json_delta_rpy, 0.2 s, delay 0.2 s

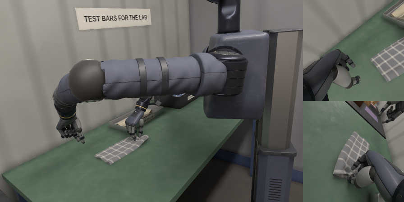R 478 -124 16, 1 3 -100, 43 90 3, 10, tips 15 29 125, 15 64 126, 7 43 74, -10 40 66, -21 39 60. L 618 138 134, -24 -6 -97, -85 50 17, 16, tips 15 -25 124, 15 -69 125, 6 -43 74, -10 -40 66, -22 -39 59. Base. Camera 83 809 530, 29 -90 -31, -96 -28 -9

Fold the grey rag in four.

{"right": {"position": {"x": 0.5, "y": -0.4, "z": -0.4}, "grip": 0.00, "thumb": {"thumb_x": -0.3, "thumb_y": 3.2, "thumb_z": 0.1}}, "left": {"grip": 0.16}}
